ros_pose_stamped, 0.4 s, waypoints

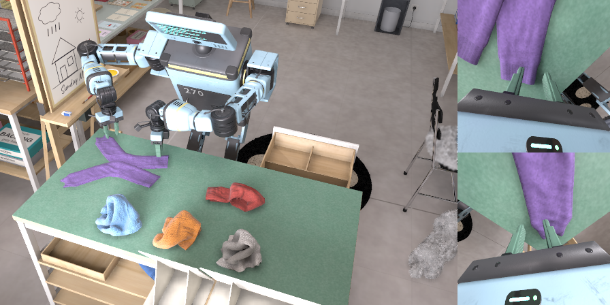R 338 -370 832, 2 -2 -100, 82 -57 3, 37. L 376 -108 836, 4 1 -100, -95 -30 -4, 39. Base. Camera 1681 620 2019, -74 -23 -63, -33 94 4
right_pose: {position: {x: 0.3379, y: -0.3700, z: 0.8325}, orientation: {x: 0.885, y: 0.465, z: 0.006, w: 0.012}}
right_gripper: {position: 0.0369}
left_pose: {position: {x: 0.3762, y: -0.1079, z: 0.8355}, orientation: {x: -0.807, y: 0.591, z: -0.013, w: 0.017}}
left_gripper: {position: 0.0388}
base: {forward: 0.0000, left: 0.0000, turn_left: 0.000}

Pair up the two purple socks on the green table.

right_pose: {position: {x: 0.3385, y: -0.3702, z: 0.8161}, orientation: {x: 0.884, y: 0.467, z: 0.006, w: 0.012}}
right_gripper: {position: 0.0363}
left_pose: {position: {x: 0.3773, y: -0.1078, z: 0.8174}, orientation: {x: -0.807, y: 0.590, z: -0.013, w: 0.017}}
base: {forward: 0.0001, left: 0.0001, turn_left: 0.000}
